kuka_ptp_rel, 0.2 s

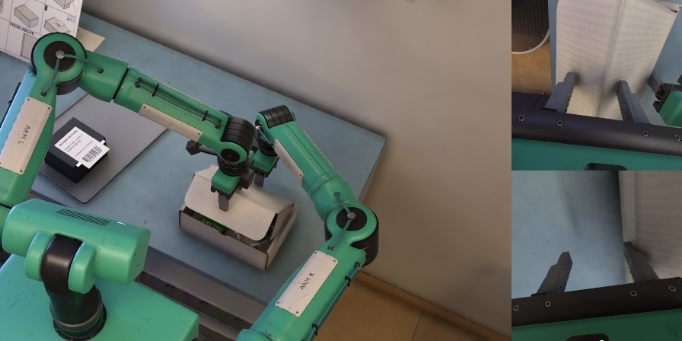R joints 89 11 -104 63 -84 75 142, 712 -38 894, 0 2 -100, -100 0 0, 70. L joints 111 12 -114 97 109 -69 -14, 549 -20 1004, 1 0 -100, 100 -1 1, 56. Torso joints 644. Base. Camera -258 -373 2356, 54 20 -82, 45 -89 8

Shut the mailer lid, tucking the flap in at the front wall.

R: PTP_REL {A1 0.13, A2 0.13, A3 -0.33, A4 0.30, A5 0.20, A6 -0.27, A7 0.12}
R: GRIP(70.2)
L: PTP_REL {A1 2.44, A2 -1.08, A3 -3.51, A4 6.28, A5 -10.95, A6 5.68, A7 10.22}
L: GRIP(48.4)
